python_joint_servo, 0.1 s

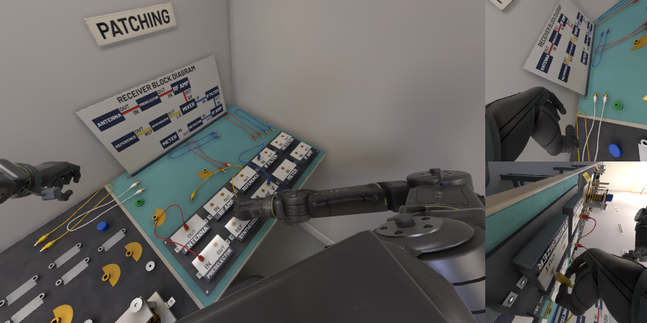R joints 24 67 -73 131 -4 -15 -17, 369 -112 901, 80 19 -57, -23 97 0, 2, tips 15 28 90, 16 46 90, 5 38 52, -8 36 47, -18 35 43. L joints 101 73 -106 122 59 -59 40, 499 292 1054, 5 17 -98, -97 26 0, 12, tips 14 -22 90, 14 -57 91, 5 -37 63, -8 -33 56, -18 -32 50. Torso joints 788. Base. Head -22 51. Camera 123 -28 1452, 58 -23 -78, -37 -93 0
right.servo_j([0.412, 1.173, -1.279, 2.288, -0.078, -0.264, -0.302])
right.gripper.move(0.002)
right.move_thumb(0.015, 0.028, 0.090)
right.move_index(0.016, 0.046, 0.090)
right.move_middle(0.005, 0.038, 0.052)
right.move_ring(-0.008, 0.036, 0.047)
right.move_little(-0.018, 0.035, 0.043)
left.servo_j([1.768, 1.279, -1.852, 2.131, 1.023, -1.036, 0.702])
left.gripper.move(0.012)
left.move_thumb(0.014, -0.022, 0.090)
left.move_index(0.014, -0.057, 0.091)
left.move_middle(0.005, -0.037, 0.063)
left.move_ring(-0.008, -0.033, 0.056)
left.move_little(-0.018, -0.032, 0.050)
torso.move(0.788)
base.move(0.000, 0.000, 0.000)
head.move(-0.377, 0.891)

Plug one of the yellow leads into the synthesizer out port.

right.servo_j([0.393, 1.175, -1.268, 2.280, -0.093, -0.252, -0.296])
right.gripper.move(0.000)
right.move_thumb(0.016, 0.041, 0.084)
right.move_index(0.018, 0.034, 0.082)
right.move_middle(0.005, 0.038, 0.053)
right.move_little(-0.018, 0.034, 0.043)
left.move_thumb(0.014, -0.021, 0.090)
left.move_ring(-0.008, -0.034, 0.055)
left.move_little(-0.017, -0.032, 0.050)
